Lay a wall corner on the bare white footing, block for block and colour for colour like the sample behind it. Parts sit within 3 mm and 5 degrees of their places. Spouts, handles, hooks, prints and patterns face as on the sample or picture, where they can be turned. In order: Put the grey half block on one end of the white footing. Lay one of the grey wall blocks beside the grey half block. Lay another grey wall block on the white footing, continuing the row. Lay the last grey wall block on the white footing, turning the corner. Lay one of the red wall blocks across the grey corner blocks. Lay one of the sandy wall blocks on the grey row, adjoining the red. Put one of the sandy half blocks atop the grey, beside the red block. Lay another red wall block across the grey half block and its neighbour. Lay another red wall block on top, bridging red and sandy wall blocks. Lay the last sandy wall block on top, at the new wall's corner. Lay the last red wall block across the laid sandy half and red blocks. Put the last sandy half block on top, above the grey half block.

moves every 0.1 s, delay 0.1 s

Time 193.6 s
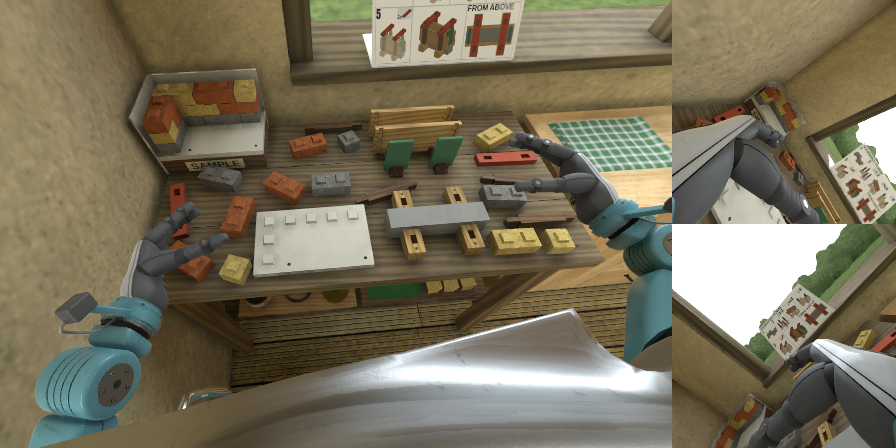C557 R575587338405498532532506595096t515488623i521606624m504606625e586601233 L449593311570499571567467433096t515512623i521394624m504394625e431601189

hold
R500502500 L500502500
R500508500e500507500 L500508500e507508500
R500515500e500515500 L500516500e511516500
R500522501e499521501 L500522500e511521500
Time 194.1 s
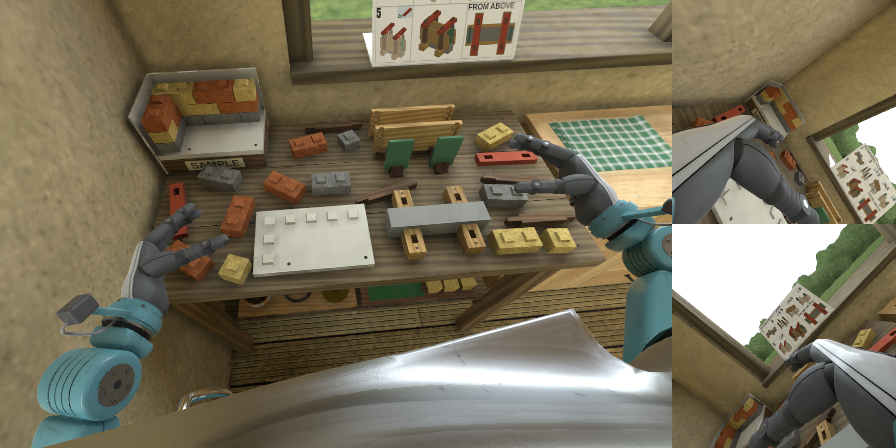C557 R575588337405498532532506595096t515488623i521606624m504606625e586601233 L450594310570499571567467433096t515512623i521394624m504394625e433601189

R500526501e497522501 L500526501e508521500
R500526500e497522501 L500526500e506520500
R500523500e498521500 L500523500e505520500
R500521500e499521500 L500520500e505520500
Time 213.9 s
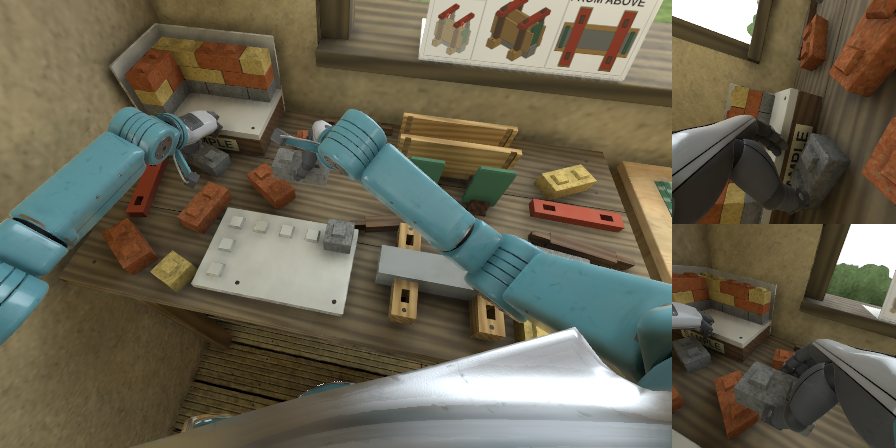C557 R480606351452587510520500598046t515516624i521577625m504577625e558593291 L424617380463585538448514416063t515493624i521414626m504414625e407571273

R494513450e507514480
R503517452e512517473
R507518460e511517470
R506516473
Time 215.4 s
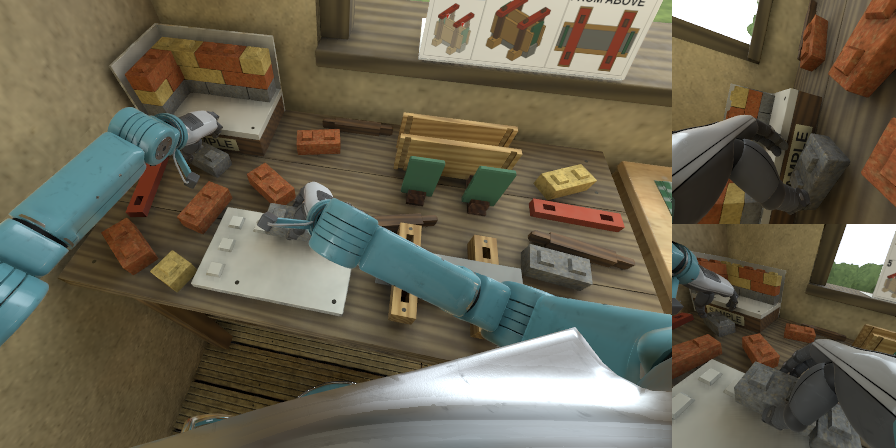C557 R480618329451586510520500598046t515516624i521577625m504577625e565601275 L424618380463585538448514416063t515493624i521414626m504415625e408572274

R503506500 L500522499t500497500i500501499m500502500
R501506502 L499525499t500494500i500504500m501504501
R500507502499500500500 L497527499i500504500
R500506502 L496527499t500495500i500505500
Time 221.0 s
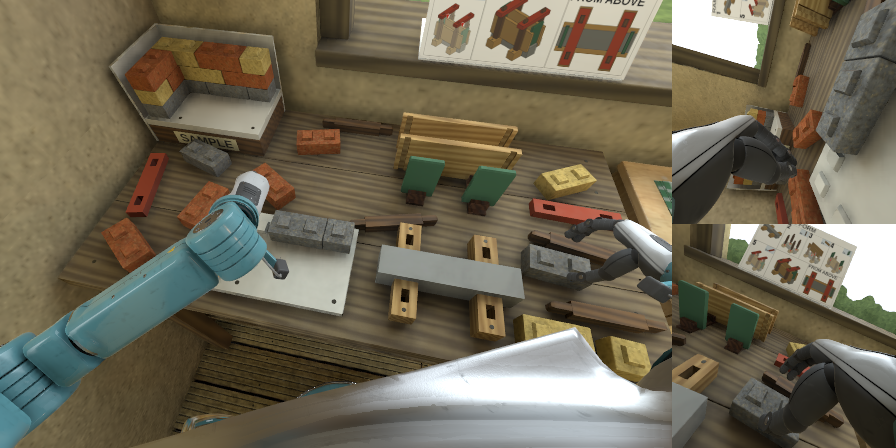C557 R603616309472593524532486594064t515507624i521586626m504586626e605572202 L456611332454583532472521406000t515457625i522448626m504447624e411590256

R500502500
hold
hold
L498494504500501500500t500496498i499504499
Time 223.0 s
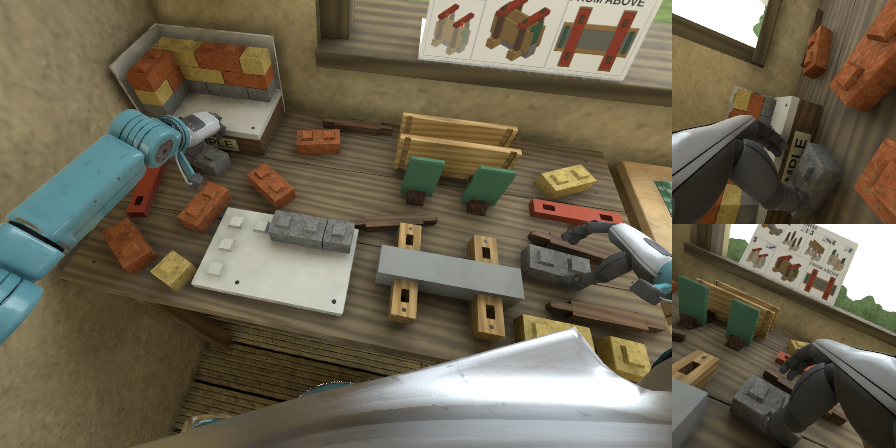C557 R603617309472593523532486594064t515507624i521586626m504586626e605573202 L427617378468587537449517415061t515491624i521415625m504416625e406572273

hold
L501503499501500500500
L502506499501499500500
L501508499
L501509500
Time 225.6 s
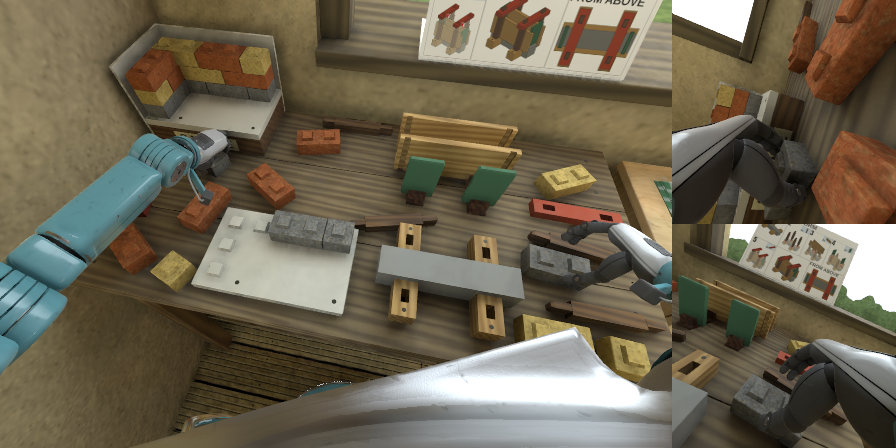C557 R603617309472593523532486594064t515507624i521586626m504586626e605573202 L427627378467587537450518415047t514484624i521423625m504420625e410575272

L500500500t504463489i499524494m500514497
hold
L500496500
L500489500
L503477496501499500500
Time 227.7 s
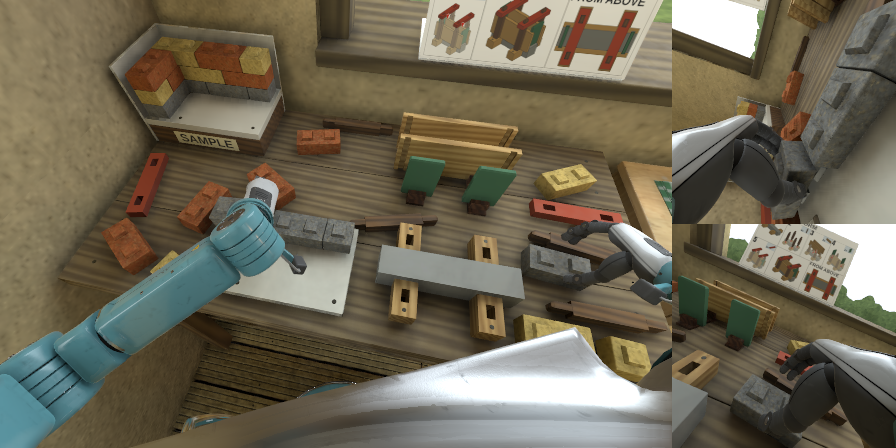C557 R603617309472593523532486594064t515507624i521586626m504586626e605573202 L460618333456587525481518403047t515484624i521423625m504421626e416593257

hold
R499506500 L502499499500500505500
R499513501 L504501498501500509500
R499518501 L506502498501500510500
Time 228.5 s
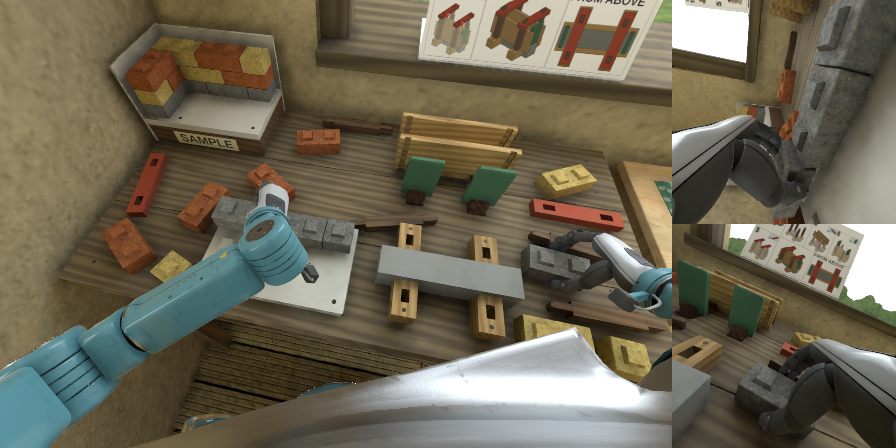C557 R603626309472593523532486594057t515510624i521583626m504582626e603576203 L461619332444578526478516404047t515484624i521423625m504421626e421593258

Rt500504500i500495500m500494500 L502505499
R500501499t500504500m500494500 L501505500
R500501499t500504500i500495500m500500499 L501506500
Rt500499500i500495500 L500505499
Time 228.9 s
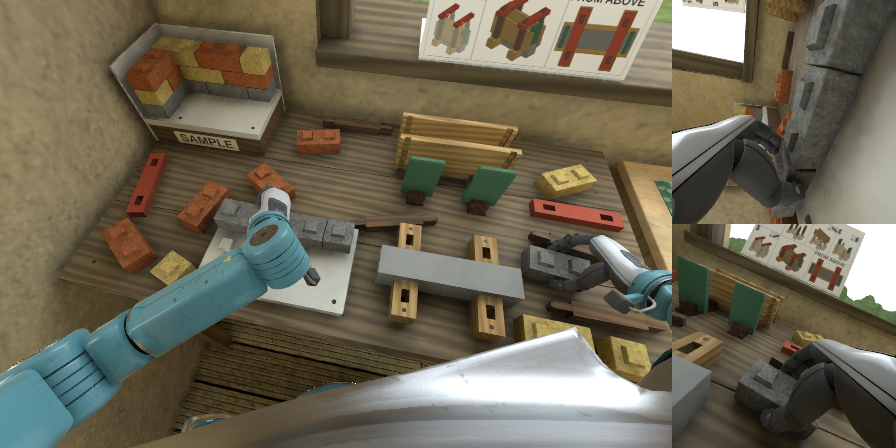C557 R603627309472593524532486594051t515513625i521579626m504578626e603576204 L462622332444579526478516404047t514484624i521423625m504421626e421594258

Rt500505499i500496499m500497499 L501504499
Rt501519497i499488498m500491499
Rt502534492i499480495m500487497 L500502499
Rt503537490i499477495m501487497
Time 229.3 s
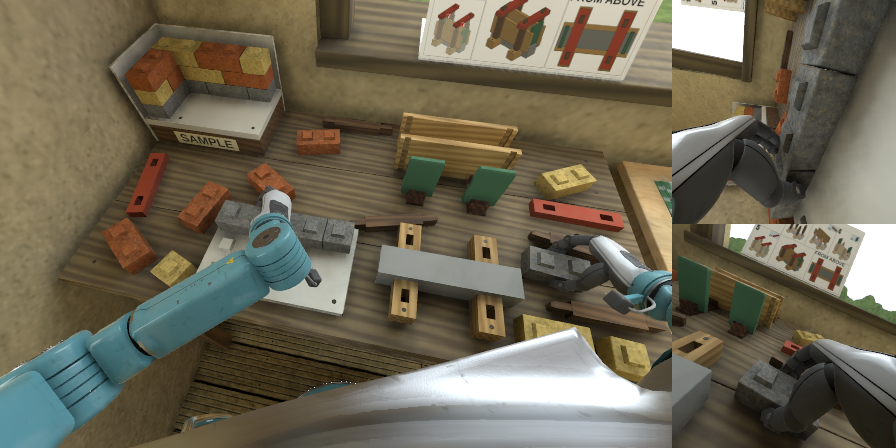C557 R603627309472593523532486594048t515514624i521577625m504577625e603576204 L462623332444579526479517404047t513484624i520423625m504421626e422594258

Rt503538489i499476494m501486496
hold
R500496500t503537490m500485496 L499502500500501500500t500481496i500512498m500507498
R500488500 Lt501500500i500501500m500501500
R498475502 L499501499t500501500i500499500m500499500
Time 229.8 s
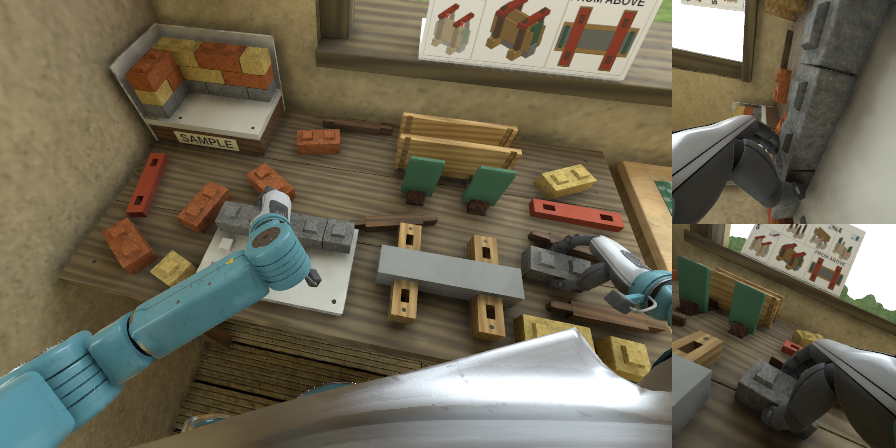C557 R603625309471593523532487594047t515515624i521576625m504576625e603576203 L462623332444579526479517404049t514485624i520423625m504420626e421594257

R496460505500499500500 L500500499t500501500i500498500m500498500
R491452512500497500500 L500499499t500501500i500498500m500498500
R483453521500494500500 L500497500t500502500i500498500m500498500
R474460529501493500500 L500493500t500509500i500492500m500492500
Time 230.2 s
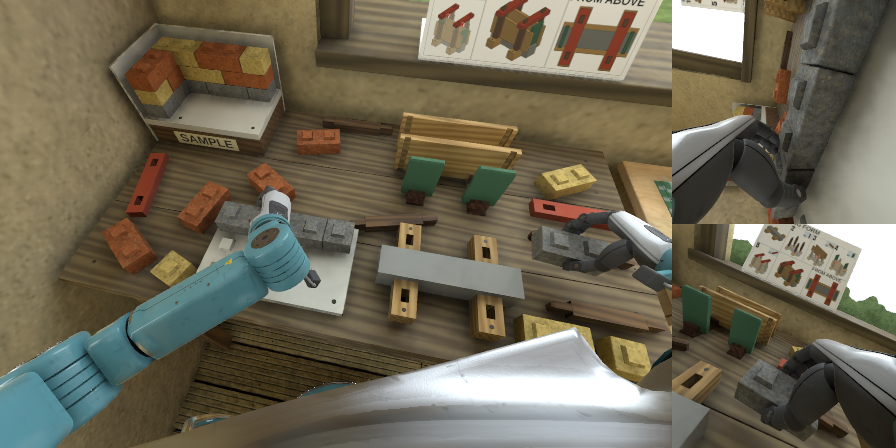C557 R599608314471593522528487595047t515515624i521576625m504576625e610572208 L462623332444579526478517404053t514487624i520419625m504418626e421594257

R468468532501492500500 L500487500t501507500i500491500
R463473532500490500500 L498476503499502500500t501505500i501494500m500496499
R460477531500490500500 L494463509498505499500t501501500i501500500m500501499e488486515
R456480529500489500500 L488456517497510499500t501499500e481479518
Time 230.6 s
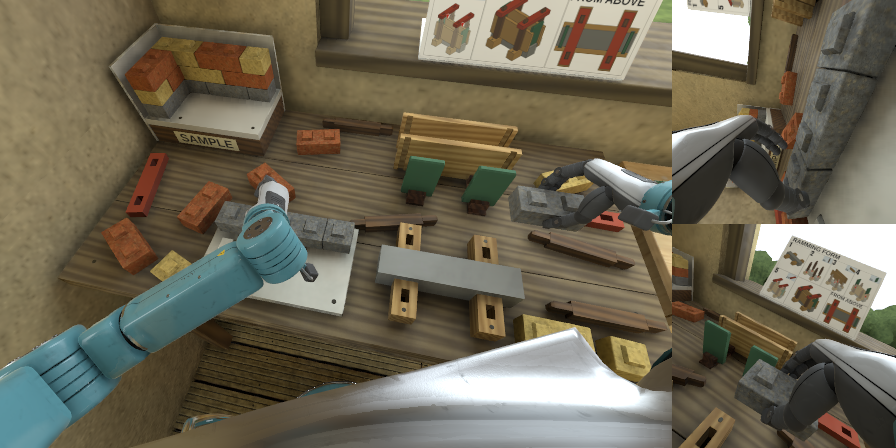C557 R583596327468593518515486598047t515515624i521576625m504576625e619572228 L461613334445579527475516404066t514494624i521412625m504412625e419591261

R453483526500489500500 L483457524495514499500i500502500e475475517
R451485524501488500500 L480463529494517499500
R450487522501488501500 L479469531494519499500
R452489519500488501500 L480476530494518499500
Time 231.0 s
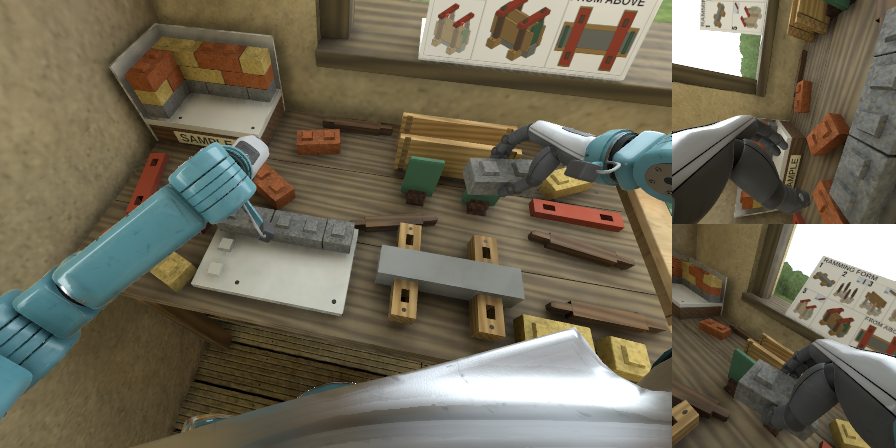C557 R563590337466593512498486599047t515515624i521576625m504576625e625566252 L453597345453582533453508412064t515493624i521414625m504413625e409580267

R457491516500489501500 L482482527495516499500
R461493514500490501500e493490542 L484486524495514499500
R458493514501490501500e478518540 L485487522496513500500
R450493515501488501500e466533542 L485489521496512500500
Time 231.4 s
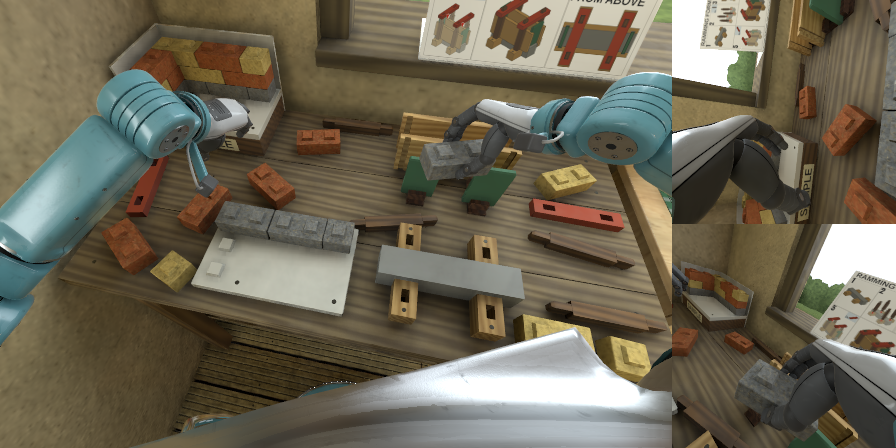C557 R545588344464593507483487598047t515515624i521576625m504576625e622562271 L447590356461585536435503424064t515493624i521414625m504413625e403571271

R445494514500485501500t502538489 L489493516497510500500
R444494512500484501500 L493495511498506500500
R444495508501484501500 L497497505499503500500
R443496505501484500500
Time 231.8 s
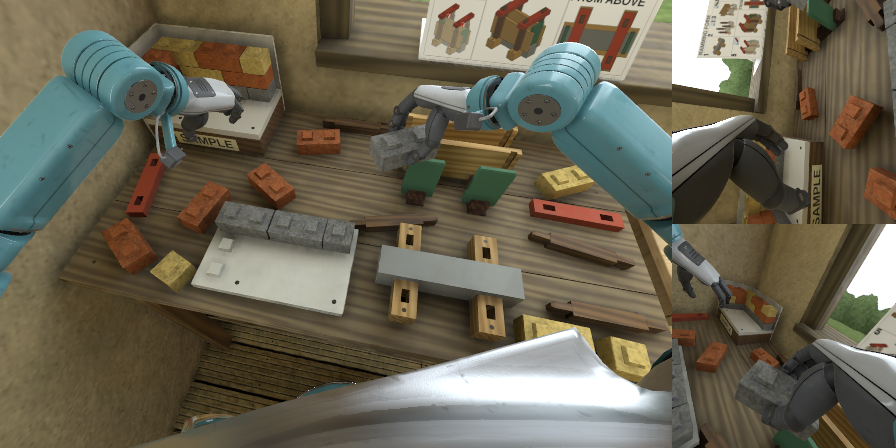C557 R522586348463593498462487591047t514515624i521576625m504576625e605573288 L443588361465586537428500431064t515493624i521414625m504413625e402566273

R444498503501484500500
R444500500500484501500
R445502496500484501500
R445503493500483501500
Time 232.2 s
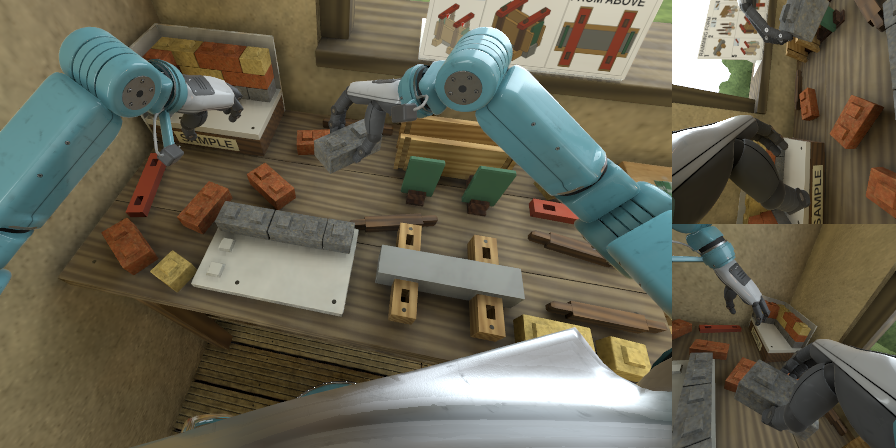C557 R498587348465593489441487580047t514515624i521576625m504576625e586576300 L443588361465586537428500431064t515493624i521414625m504413625e402566273

R446505489500483501500
R447506485500482501500
R449508480501482501500
R451510477501483501500
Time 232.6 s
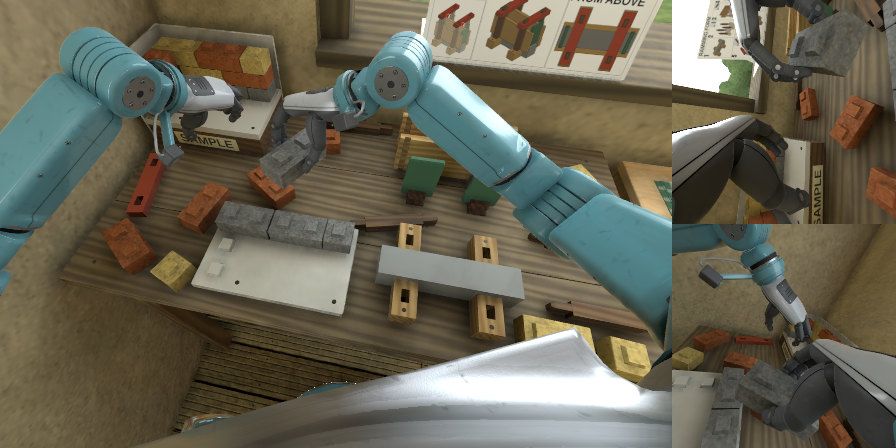C557 R476590342468593480423486562047t514515624i521576625m504576625e569577305 L443588361465586537428500431064t515493624i521414625m504413625e402566273

R454513473500483500500
R456514470500483500500
R459517468500483500500
R462520466500484501500
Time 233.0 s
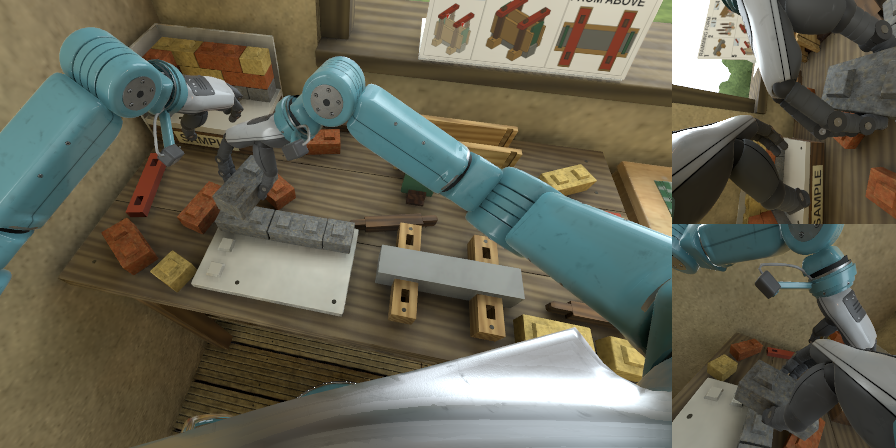C557 R457597329474593473409486540047t514515624i521576625m504576625e554578306 L443588361465586537428500431064t515493624i521414625m504413625e402566273

R467525466500485501500
R471529466500487500500
R479532474500490500500
R488532484500494500500
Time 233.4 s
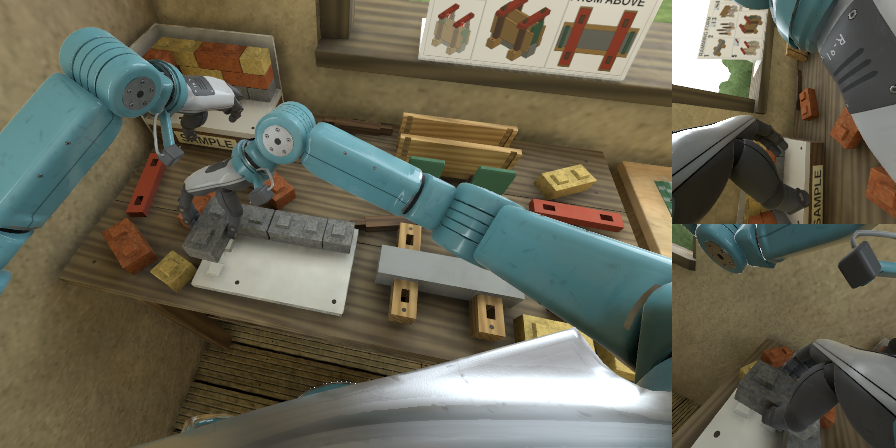C557 R445609315479593468403486522047t514515624i521576625m504576625e544582301 L444588361465586537428500431064t515493624i521414625m504413625e402566273

R495525493500497500500 L500500500
R499516497
R500508500
hold
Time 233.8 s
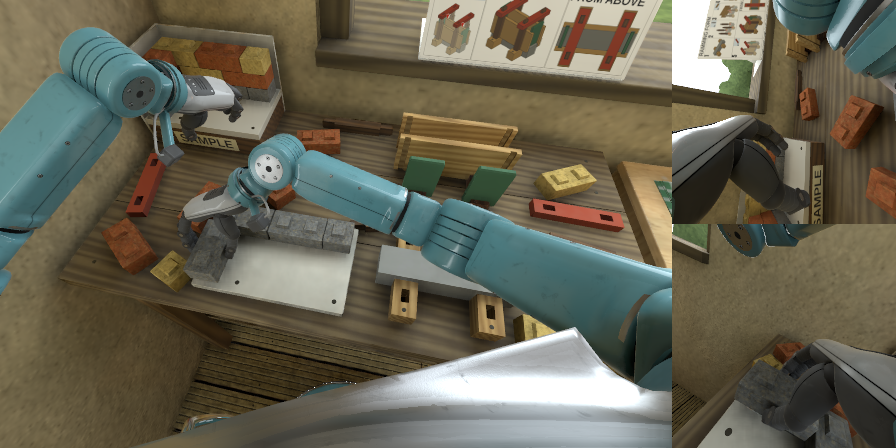C557 R443618313480593468403486519047t514515624i521576625m504576625e542584298 L443588361465586537428500431064t515493624i521414625m504413625e402566273

hold
hold
R501502502
R502506504500501500500t505538489
R501507504
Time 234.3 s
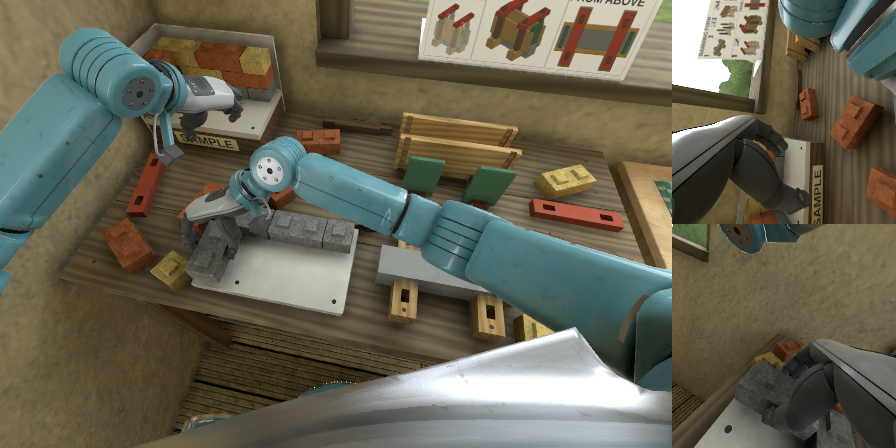C557 R443619314480593468403486520047t514515624i521576625m504576625e542584298 L443588361465586537428500431064t515493624i521414625m504413625e402566273

R501505503
R500505501
R500505500
R500505500
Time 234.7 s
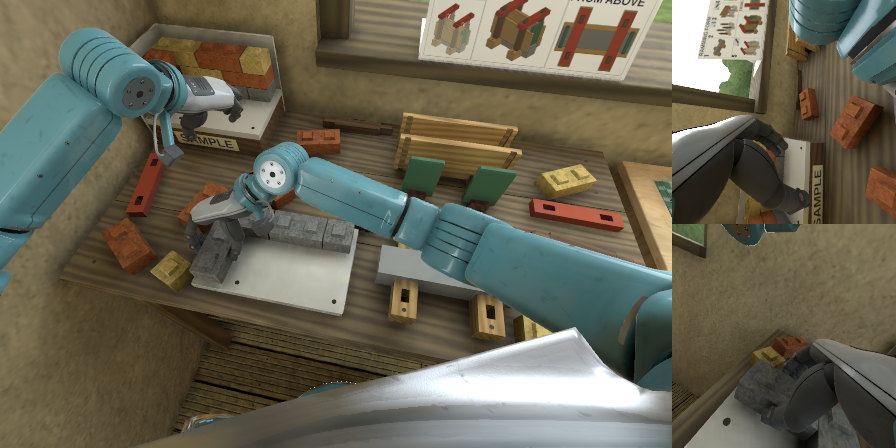C557 R444622315480593468403486520047t515515624i521576625m504576625e542585298 L443588361465586537428500431064t515493624i521414625m504413625e402566273

R500504500
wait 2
Rt502529493i500482496m500489497
Rt500510499i500494499m500496499
R500501500t500499500i500501500m500501500
R500500500t500499500i500501500
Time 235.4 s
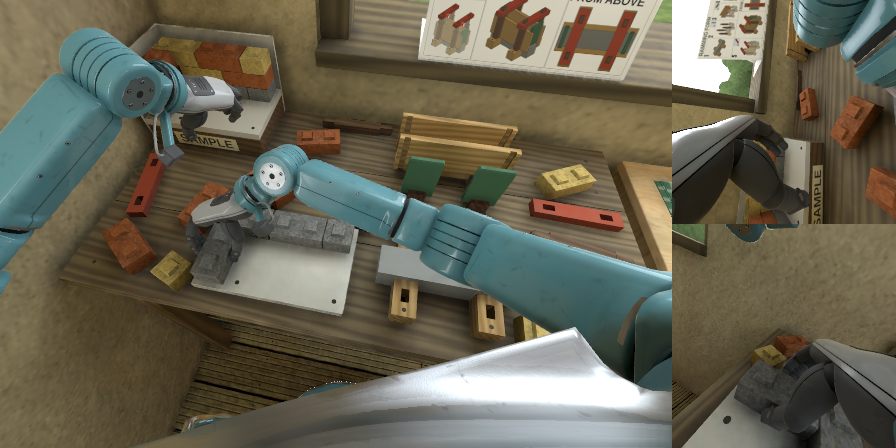C557 R443623315480593468403486520048t515514624i521577625m503576625e542585298 L443588361465586537428500431064t515493624i521414625m504413625e402566273

R500499500500500500500t500499500i500502500m500502500
R501497500t500499500i500502500m500502500
R501491500t500495500i500506500m500506500
R502483501t500492500i500509500m500509500
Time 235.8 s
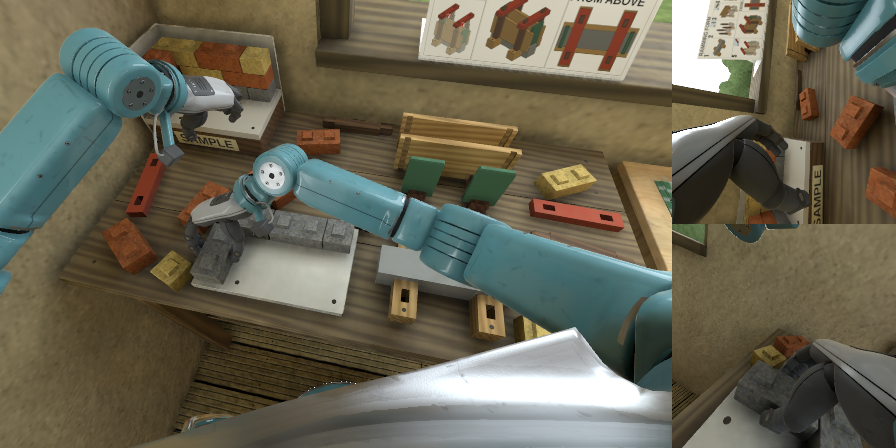C557 R444622315480593468403486520053t515511624i521580625m503579625e542585298 L443588361465586537428500431064t515493624i521414625m504413625e402566273

R509471503500502500500t500495500i500507500m501507500
R519462505500504500500t500499500i500502500
R532461507500505500500
R542467510501506500500i500499500
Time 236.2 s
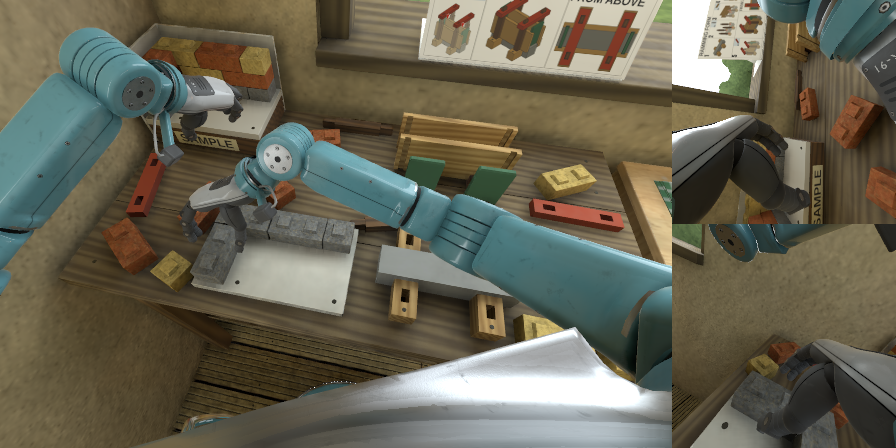C557 R449609316479593469404486524065t515506624i521587625m504586625e550583302 L443588361465586537428500431064t515493624i521414625m504413625e402566273

R548474512501508501500
R550479512500508501500 L501501500
R552483512500508500500 L505505499
R553485513500509500500 L511512499
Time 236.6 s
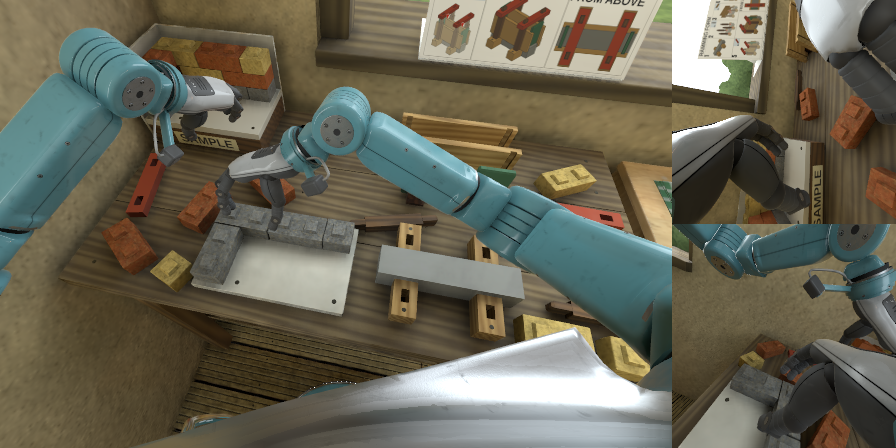C557 R469598322475593473407485534064t515507624i521586625m504586625e569582302 L444588361465586537428500431064t515493624i521414625m504413625e402567273

R554488513500509500500 L520523498
R554490513501509500500 L528533496
R554492513501509500500 L532538496
R554493513500509500500 L532540496
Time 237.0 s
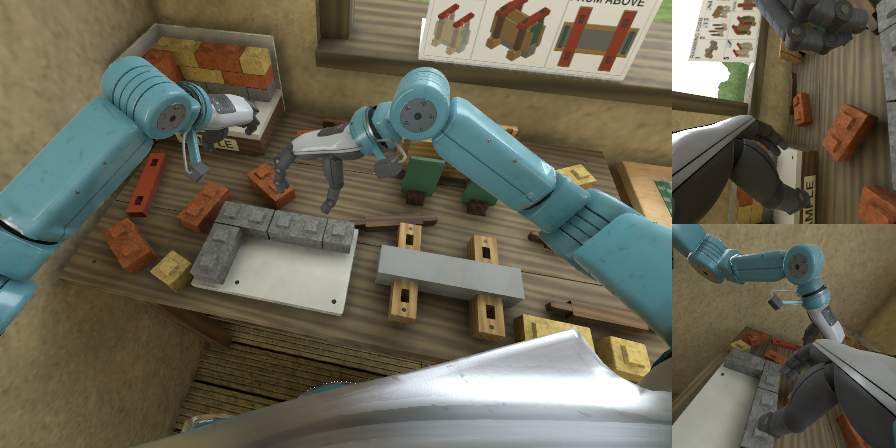C557 R492593327471593478413484547064t515507624i521586625m504586625e590579296 L453599360465586537428500431064t515493624i521414625m504413625e409573273

R554493513500508500500e546482481 L526537497
R554495513501508500500 L519532497
R554496514501509500500 L511523498
R554497513501509500500 L505515499
